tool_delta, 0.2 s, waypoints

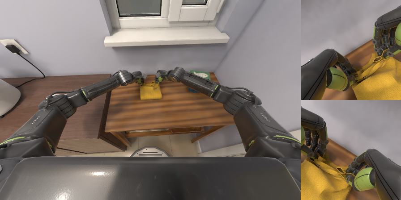R 47 559 509, -30 95 3, -24 -11 96, 0, tips 15 42 122, 21 57 125, 4 56 125, -13 52 122, -27 54 109. L -59 558 498, 27 96 9, -7 11 -99, 0, tips 15 -42 123, 21 -56 125, 5 -55 124, -12 -51 121, -28 -53 110. Base. Head 0 57. Camera 597, 0 84 54, 100 0 0

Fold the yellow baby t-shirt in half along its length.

R500500500500500500500t501507497i500494498m500498499r500500500l500500500 L500500500500500500500t501491497i500507497m500502499r500500500l500500500 B500500500
